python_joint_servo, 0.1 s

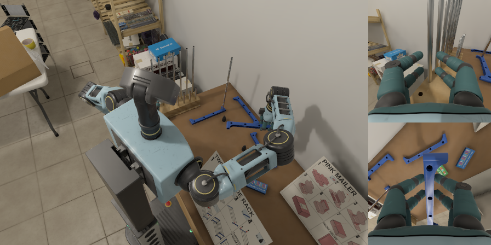R joints 100 19 -114 61 -71 76 -4, 587 -137 269, -1 0 -100, -75 -66 0, 14, tips 19 -15 131, 19 15 131, -19 15 131, -19 -15 131. L joints -24 66 -48 94 -85 -76 -118, 354 449 119, 97 26 1, 26 -97 0, 24, tips 19 20 131, 19 -20 131, -19 -20 131, -19 20 131. Torso joints 812. Base. Camera -171 -421 1273, 39 45 -81, 75 -66 -1
right.servo_j([1.742, 0.332, -1.996, 1.073, -1.241, 1.335, -0.061])
right.gripper.move(0.014)
right.move_thumb(0.019, -0.015, 0.131)
right.move_index(0.019, 0.015, 0.131)
right.move_middle(-0.019, 0.015, 0.131)
right.move_ring(-0.019, -0.015, 0.131)
left.servo_j([-0.412, 1.150, -0.834, 1.643, -1.476, -1.328, -2.052])
left.gripper.move(0.024)
left.move_thumb(0.019, 0.020, 0.131)
left.move_index(0.019, -0.020, 0.131)
left.move_middle(-0.019, -0.020, 0.131)
left.move_ring(-0.019, 0.020, 0.131)
torso.move(0.812)
base.move(0.000, 0.000, 0.000)

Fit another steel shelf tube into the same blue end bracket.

right.servo_j([1.742, 0.333, -1.995, 1.074, -1.241, 1.335, -0.061])
right.gripper.move(0.000)
right.move_thumb(0.019, -0.010, 0.129)
right.move_index(0.019, 0.006, 0.128)
right.move_middle(-0.019, 0.008, 0.129)
right.move_ring(-0.019, -0.006, 0.128)
left.servo_j([-0.396, 1.148, -0.828, 1.633, -1.470, -1.305, -2.051])
